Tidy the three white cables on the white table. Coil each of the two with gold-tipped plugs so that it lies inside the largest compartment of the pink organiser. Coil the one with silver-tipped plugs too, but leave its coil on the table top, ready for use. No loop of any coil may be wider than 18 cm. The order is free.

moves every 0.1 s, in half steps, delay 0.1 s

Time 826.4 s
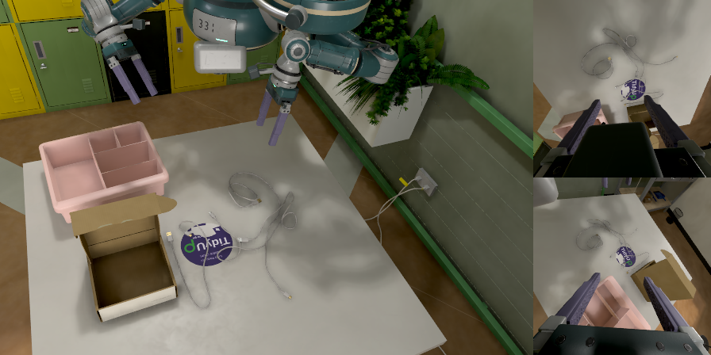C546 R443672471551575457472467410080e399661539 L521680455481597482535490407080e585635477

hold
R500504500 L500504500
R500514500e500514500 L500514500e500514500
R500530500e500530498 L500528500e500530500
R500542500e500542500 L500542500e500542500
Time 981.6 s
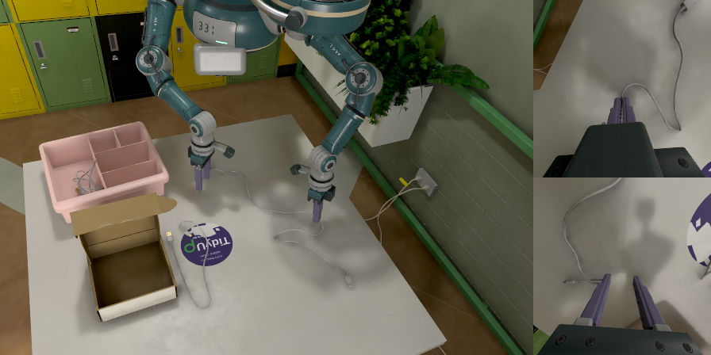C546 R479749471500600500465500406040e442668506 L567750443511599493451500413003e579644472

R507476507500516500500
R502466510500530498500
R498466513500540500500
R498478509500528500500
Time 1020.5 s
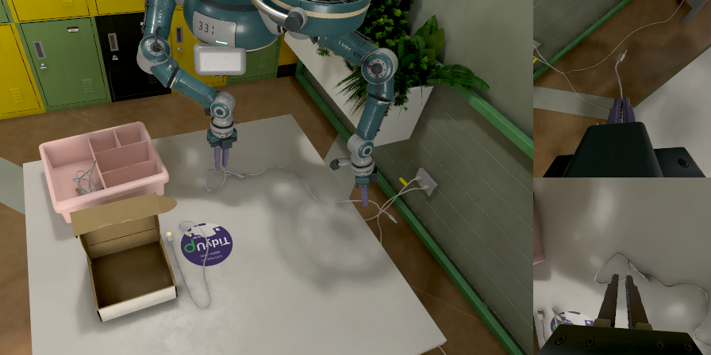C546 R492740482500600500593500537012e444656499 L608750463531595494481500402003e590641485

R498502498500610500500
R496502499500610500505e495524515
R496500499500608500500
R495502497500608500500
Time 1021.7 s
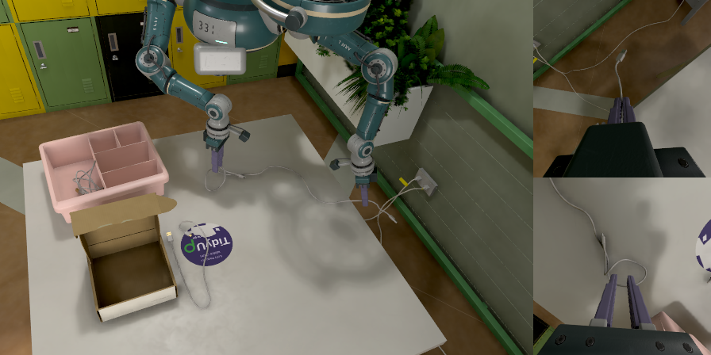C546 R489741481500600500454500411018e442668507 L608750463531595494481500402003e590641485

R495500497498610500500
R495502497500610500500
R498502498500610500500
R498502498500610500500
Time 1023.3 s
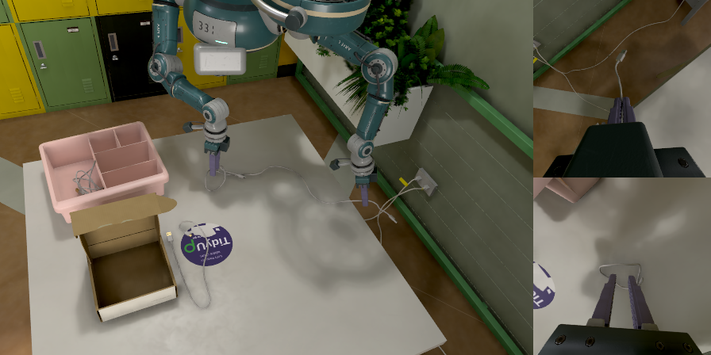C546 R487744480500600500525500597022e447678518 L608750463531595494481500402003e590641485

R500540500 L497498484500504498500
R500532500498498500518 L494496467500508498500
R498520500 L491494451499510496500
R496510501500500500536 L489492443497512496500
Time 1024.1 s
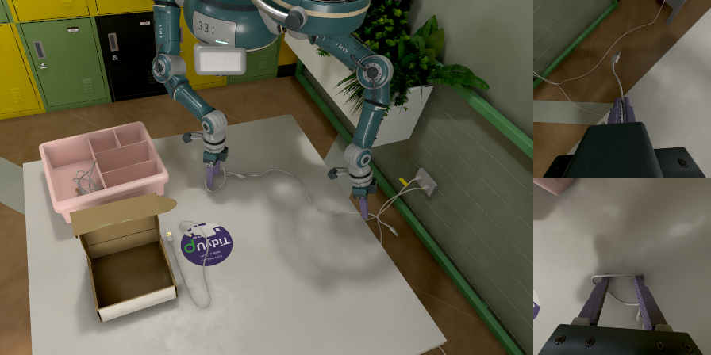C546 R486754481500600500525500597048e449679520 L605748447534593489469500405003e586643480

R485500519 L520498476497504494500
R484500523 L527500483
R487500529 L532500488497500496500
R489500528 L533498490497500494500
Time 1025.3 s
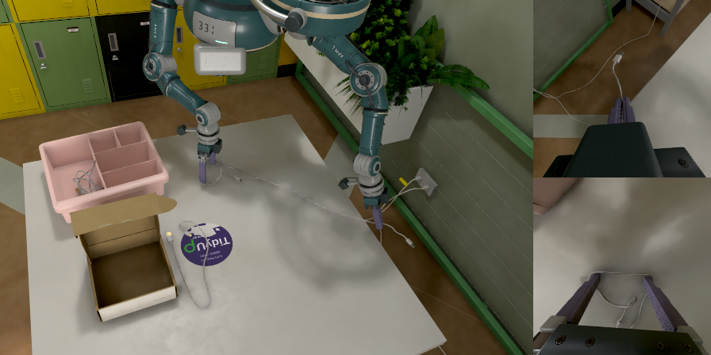C546 R481754488500600500525500597079e441683526 L614748439539591485466499406003e583647478

hold
hold
hold
hold
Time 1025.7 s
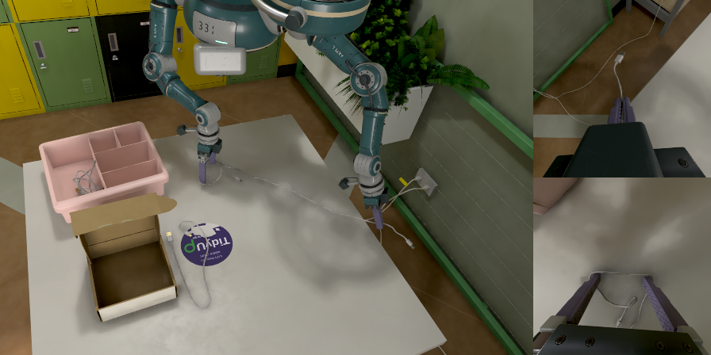C546 R481754488500600500525500597079e441683526 L614747439539591485466499406003e583647478

R500500500500482500500
R500500500500466500500
R498500500500464500500
R498500500500470500500
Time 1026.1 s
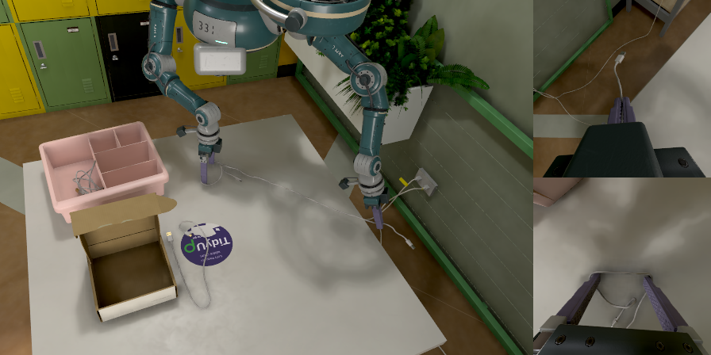C546 R481754488500600500513500599079e441682525 L614747439539591485466499406003e583647478

R496500501500482502500 L502500500
R496502503
hold
hold
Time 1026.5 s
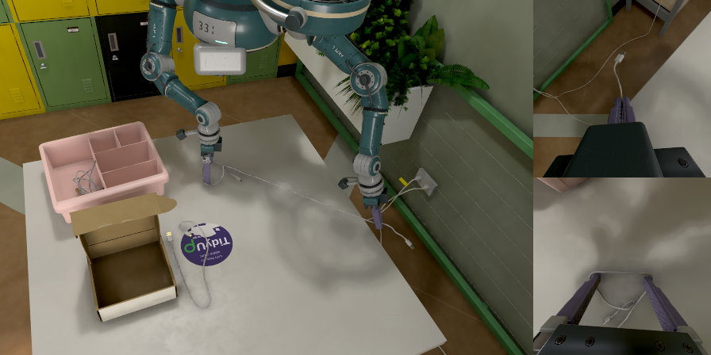C546 R481754488500600499499501600079e440681524 L614748439539591485466499406003e583647478

R496502503502454502500 L488500500500502502500
R500502502502408502500 L472500501501502504500e499490494
R502500500500388502500 L467500500503502504500
R502500500500386500500 L471500497503502504500
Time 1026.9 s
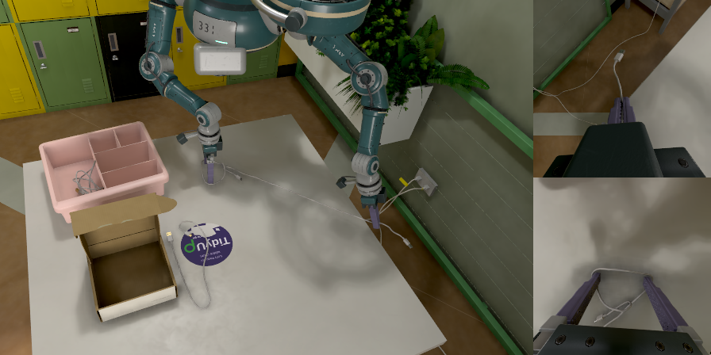C546 R482754488500600500468500595079e439680521 L611748440537592485465499406003e583646477

R504500499500386500500 L477500496501502504500
R504500499500386500500 L482500493500504502500
R504500499500388500500 L483500495500504502500
R504500499500390502500 L479500496501502504500
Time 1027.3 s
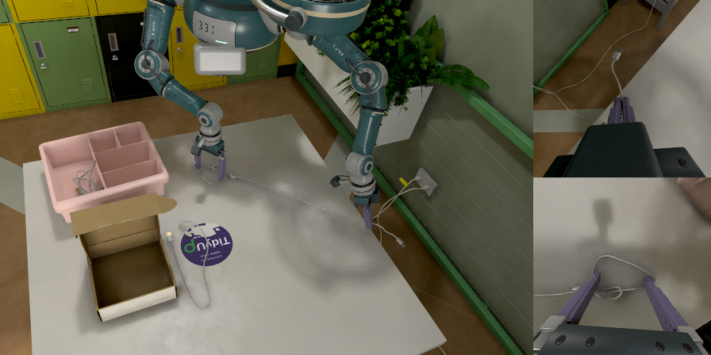C546 R482754488500600499413500549079e438676516 L606748439535593486464499407003e583645477

R504500501502388502500 L471500499501502506500
R506500501502388500500 L466500502503504506500
R504500499502388500500 L460500505503504506500
R502500500500388500500 L457502508503502508500
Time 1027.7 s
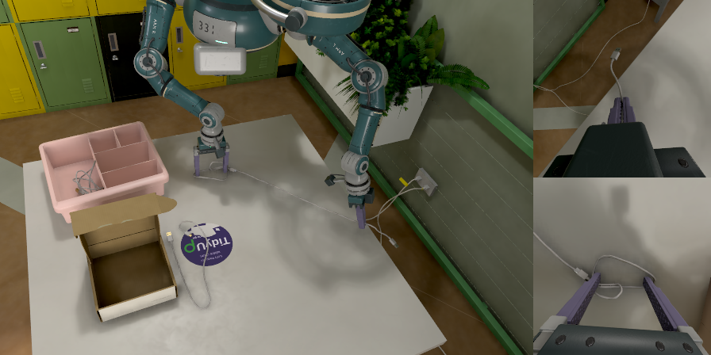C546 R484754488500600500405500470079e438672511 L601748438532594486461499408003e583644476

R504500501500386500500 L453502509503502508500
R502500502500396502500 L455502508503502508500
R500500500500432502500 L472500505
hold
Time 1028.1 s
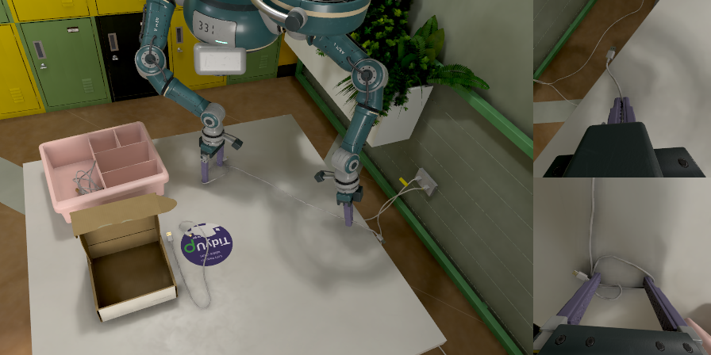C546 R485754488500600499456500410078e440667507 L591748440527596488459499409003e583644476

hold
hold
hold
hold
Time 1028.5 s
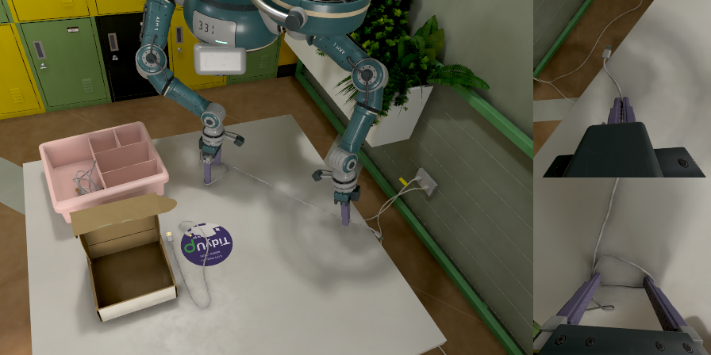C546 R485754487500600499475499403079e440667506 L589748441525596488459499409003e583643476

L500500500
hold
hold
hold
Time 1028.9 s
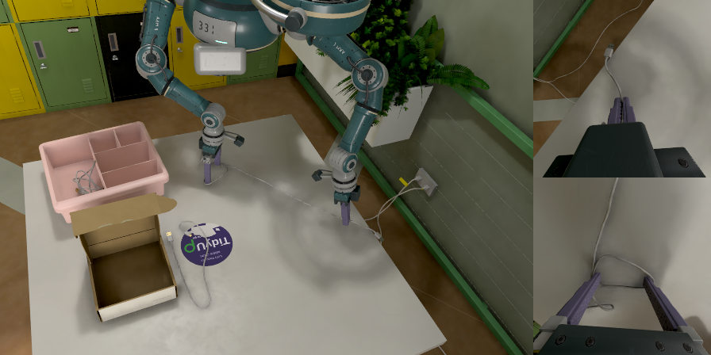C546 R485754487500600499474499403079e440667506 L589748441525596488459499409003e583643476

hold
hold
hold
hold
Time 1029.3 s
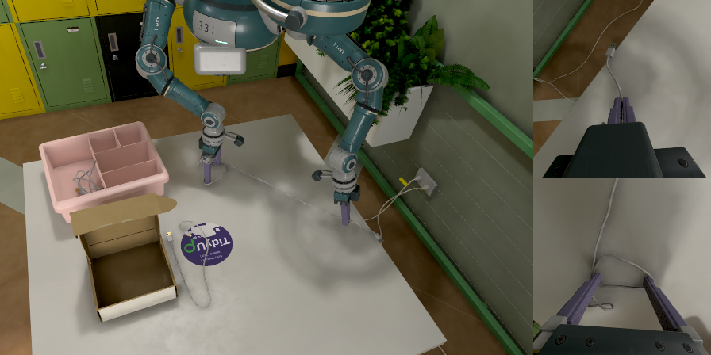C546 R485754487500600500474500403079e440667506 L589748441525596488459499409003e583643476

hold
hold
hold
R500500502500492500500 L504500499
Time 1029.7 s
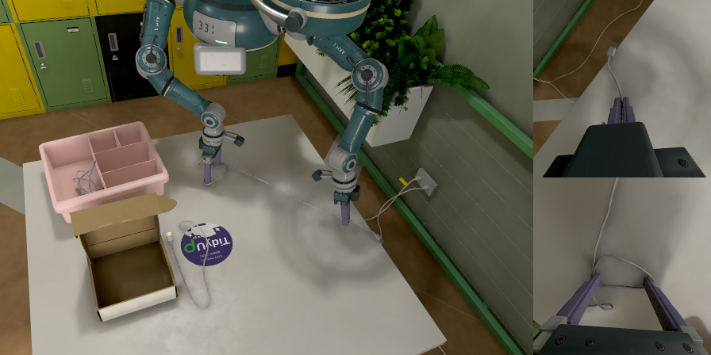C546 R485754487500600499474500403079e440667506 L589748441525596488459499409003e583643476

R500500502500484500500 L508500497
R498500500502470500500 L502500500
R496502501502452502500 L492500501500500500500
R496502501500424502500 L480500502500502502500
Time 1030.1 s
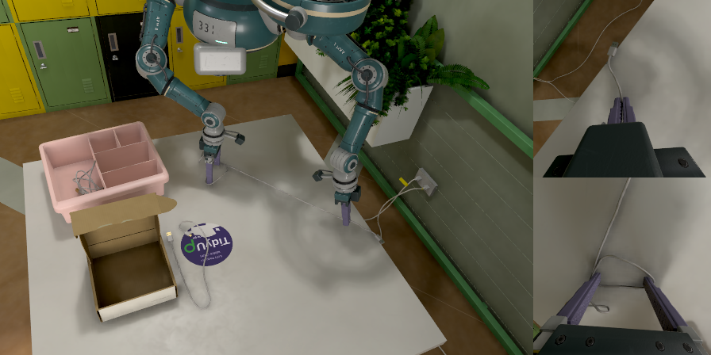C546 R485754487501600500485500401078e440666506 L589748441525596488459499409003e583643476

R498500502500402502500 L472500501503504504500
R498502502500392502500 L469500498503504506500
R498502500500392502500e509490492 L475500495503504504500
R498502500501390504500 L482500493500504502500
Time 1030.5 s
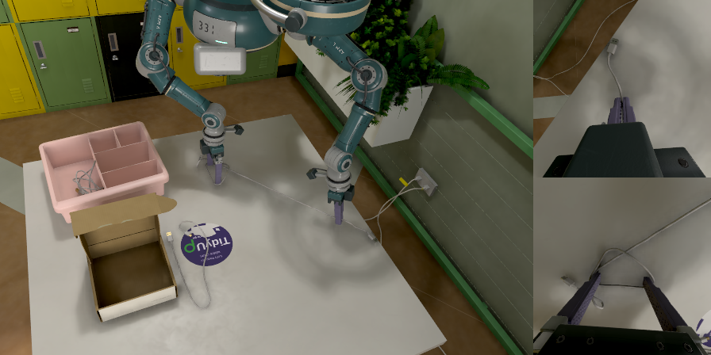C546 R486754487501600500546499411078e442663503 L583748441521597490457500410003e582644475

R498502500501392504500e506500499 L486500492500504502500
R498502502500390502500e502504502 L488500492500504502500
R498502502500392502500e501504504 L484500493500504502500
R498502500498390502500 L475500497501504504500
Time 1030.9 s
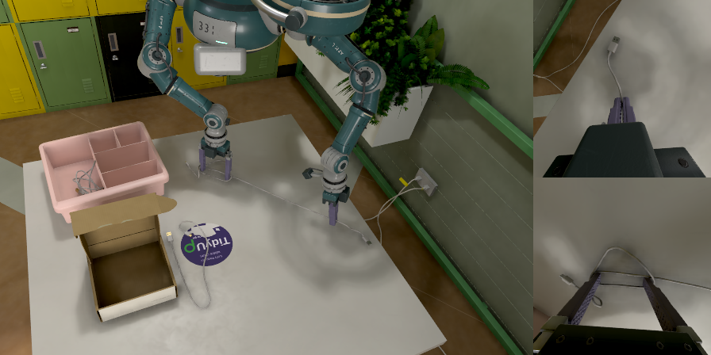C546 R487754487501600500595499470078e443663503 L578749440518598490455500411003e581644474

R500502500500392502500e504502501 L469500500503504504500
R500502500500390502500 L464500505503504504500
R498502502500390502500 L461500507503504506500
R498502502500390502500 L459500510503504508500
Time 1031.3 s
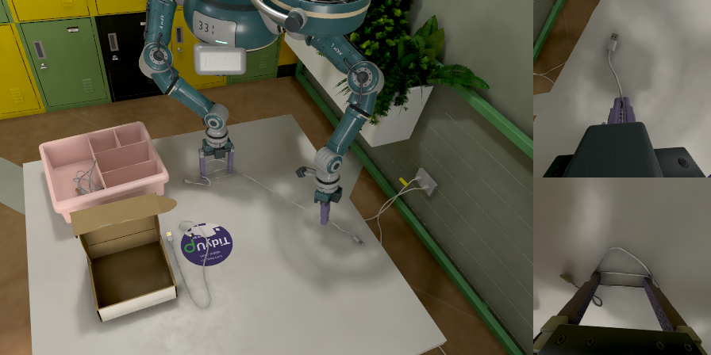C546 R488754487501600500589499545077e444663503 L571749441515599492452500412003e580645473

R498502502501396504500 L461500507503504506500
R496502503501432504500 L476500504503502504500
R495500505500470502500
R495500505
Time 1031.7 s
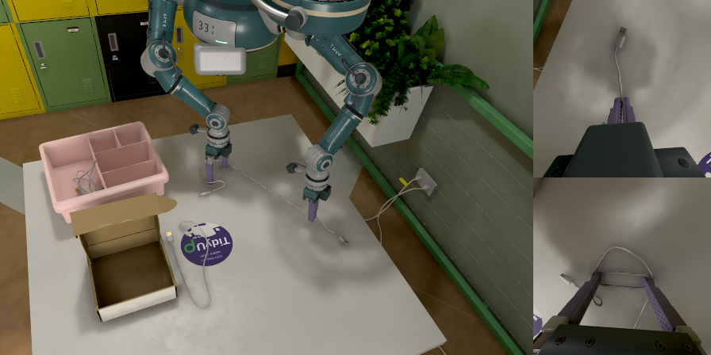C546 R489754486501600499543500590077e447660501 L563749443510599494450500414003e579645472

L505498495498500498500
L507498495
hold
hold
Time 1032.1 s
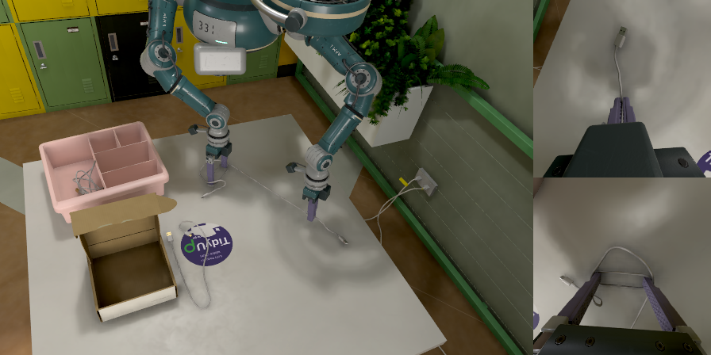C546 R489754486501600499541500591077e446660501 L562749444509599494450500414003e579645472

R493502505503498504500 L505500507500496498500
R493502505503500504490 L508500519500492500500
R494502503500502502500 L518500533498486500500
R498502502500504502490 L529500546498482498500
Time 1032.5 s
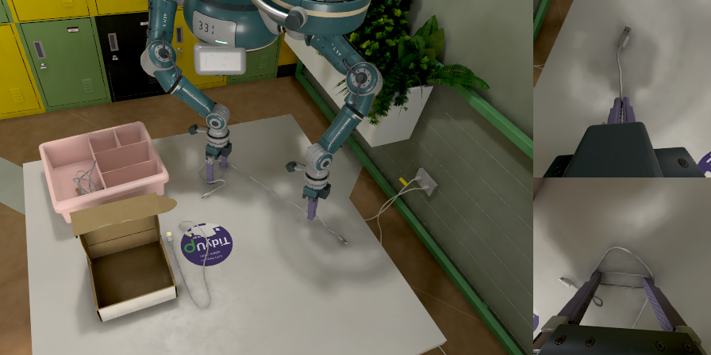C546 R488754486500600500542500591077e447660501 L563749446509599495452500412003e580645473

R498500502500504502500 L537500556500478498500
R500500502500506500490 L537500554500478498500
R500500500500504500490 L523506536
R502500498500502500490 L509512515500496500500
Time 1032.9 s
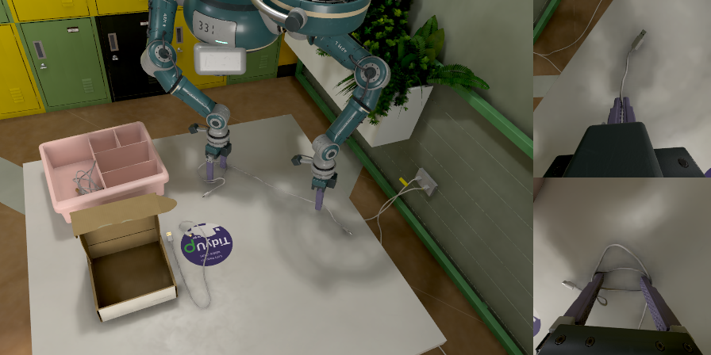C546 R488754487500600500545500589067e447660501 L570749456511599495465499406003e586643479

R502500498500500500490e499506504 L500510500
R502500500500500500490e497510505
R502500500500500500490 L500500500
R502500500500500500490
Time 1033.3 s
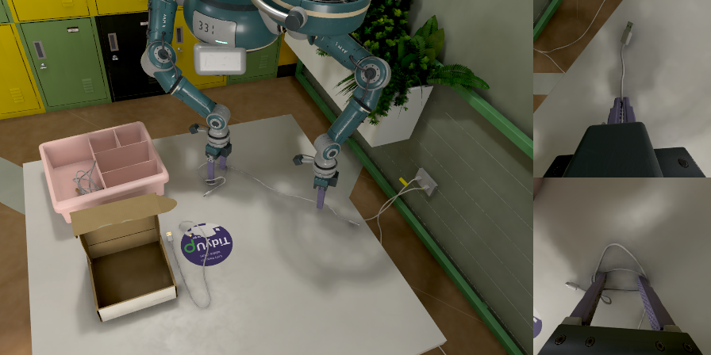C546 R488754487500600500546500589057e446661501 L571751458511599495467499406003e586643479

R500500500500498500490
R500500500500498500490
R500500500500500500490
R500500500500500500490
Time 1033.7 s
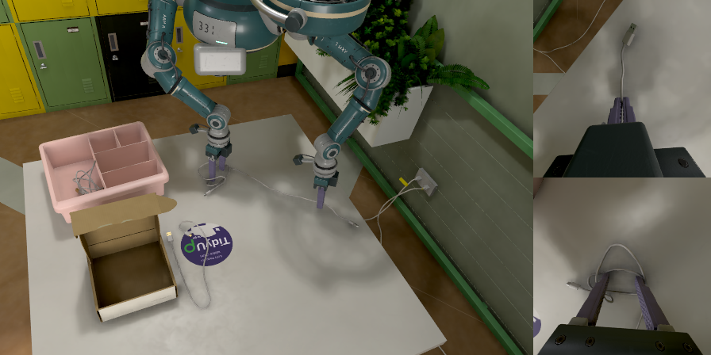C546 R489754487500600500546500589047e446662501 L571751458511599495467499406003e586643479

R500500500500500500490
R500500500500500500490
hold
hold
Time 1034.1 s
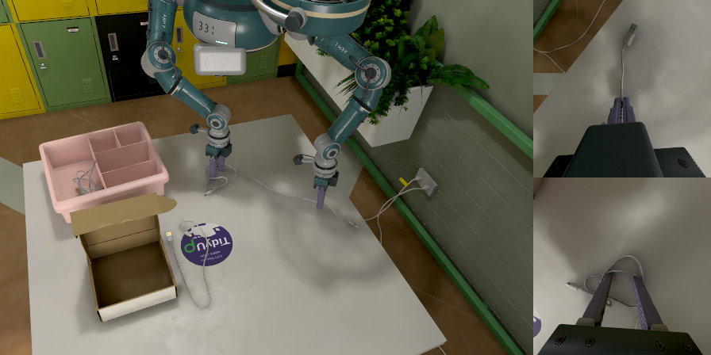C546 R489754487500600500546500589037e446662501 L571751458511599495467499406003e586643479

R500500500500500500494
hold
R500498500
R500494500e492502503
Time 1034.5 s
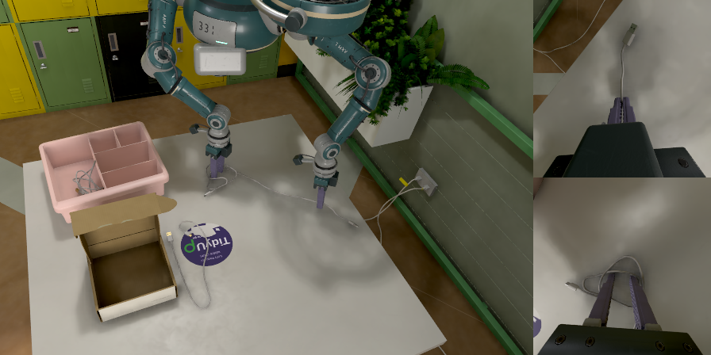C546 R489754487500600500546500589027e446662501 L571751458511599495467499406003e586643479

R500480500
R500466500
R500456500
R500456500
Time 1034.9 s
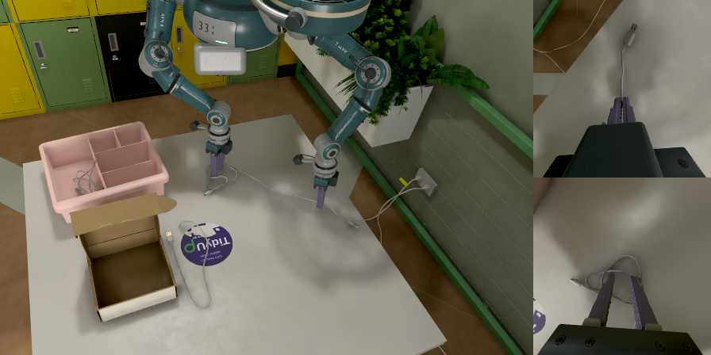C546 R489750486500600500546500589028e444660501 L571751458511599495467499406003e586643479

R498464500
R498474500
R500486500
hold
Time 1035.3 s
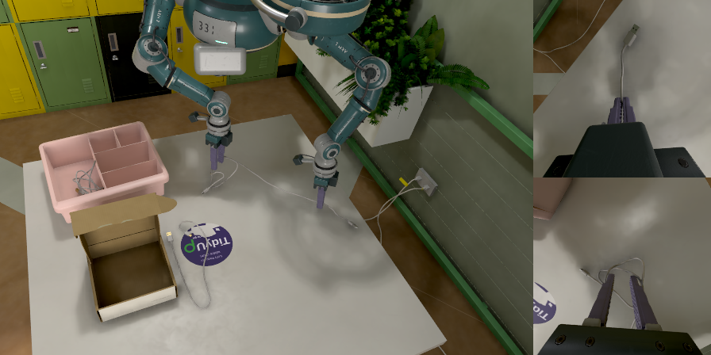C546 R488742487500600500546500589028e441655498 L571751458511599495467499406003e586643479

hold
R500500502
hold
hold
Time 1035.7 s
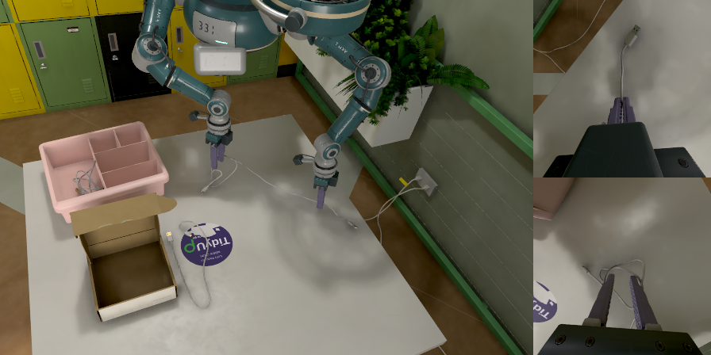C546 R489742486500600500546500589028e442655498 L571751458511599495467499406003e586643479

hold
hold
hold
hold
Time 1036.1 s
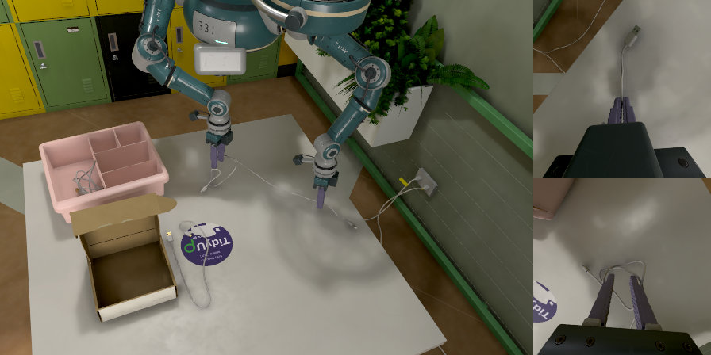C546 R489742487500600500546500589028e441655498 L571751458511599495467499406003e586643479

hold
hold
hold
hold
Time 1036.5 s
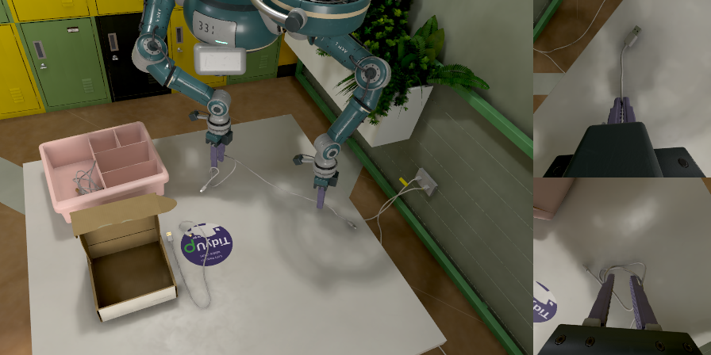C546 R489742487500600500546500589028e441655498 L571751458511599495467499406003e586643479

hold
hold
hold
hold
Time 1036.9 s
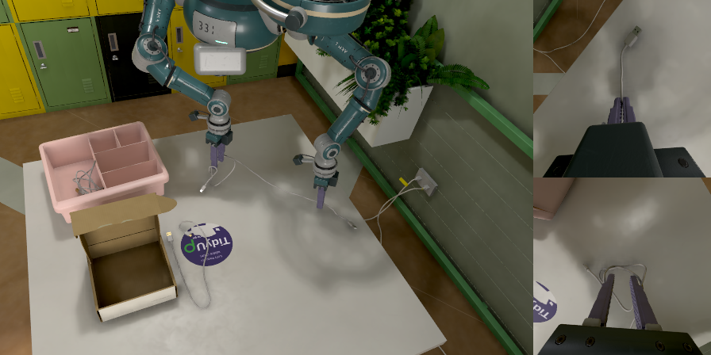C546 R489742487500600500546500589028e441655498 L571751458511599495467499406003e586643479

hold
hold
hold
hold
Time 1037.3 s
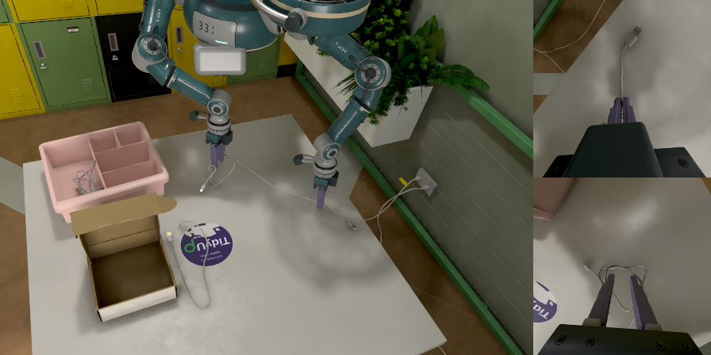C546 R489742487500600500546500589028e441655498 L571751458511599495467499406003e586643479

hold
hold
R502502500500500500490
R506502497500500500490
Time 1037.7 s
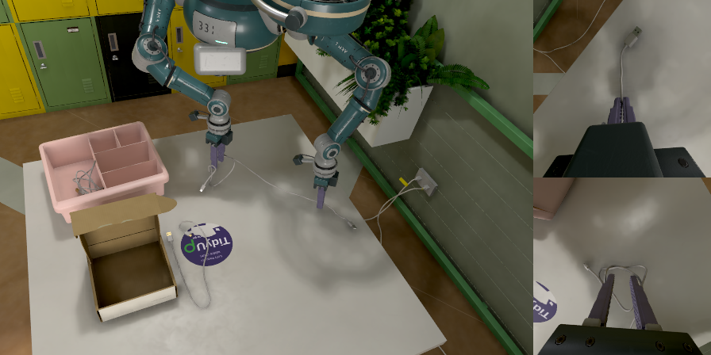C546 R489742487500600500546500589028e441655498 L571751458511599495467499406003e586643479

R509504496500504500490
R509504496500508500500
R508502497500510500488
R508502497500508500500
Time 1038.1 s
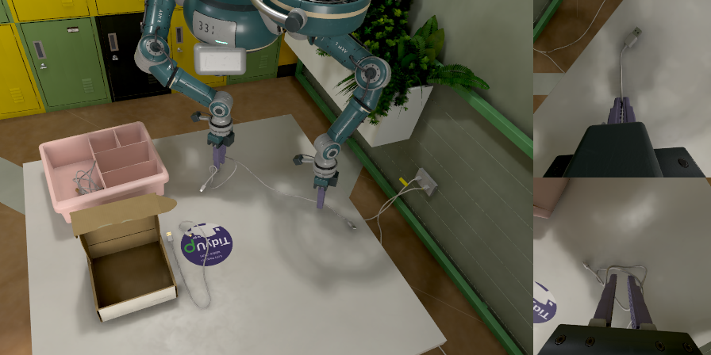C546 R490743486500600500547500588019e443656498 L571751458511599495467499406003e586643479

R506502499500504500500
hold
hold
hold
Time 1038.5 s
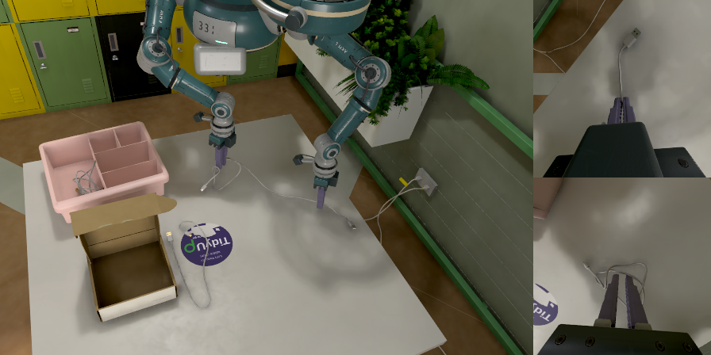C546 R491743486500600500552500586012e445656499 L571751458511599495467499406003e586643479

hold
hold
hold
hold
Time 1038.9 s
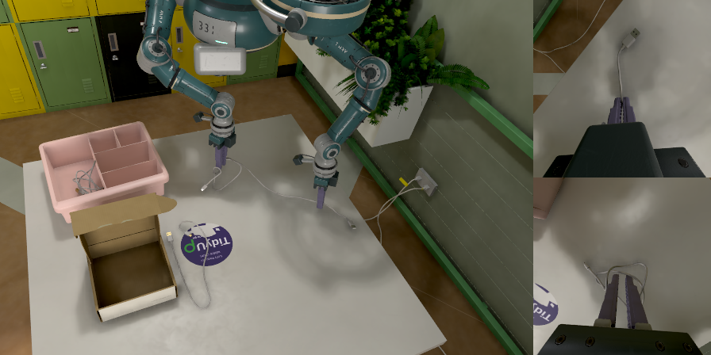C546 R491743486500600500552500586012e444656499 L571751458511599495467499406003e586643479

hold
R505494495 L500506500
R513490492 L500512500
R514488489 L500514500
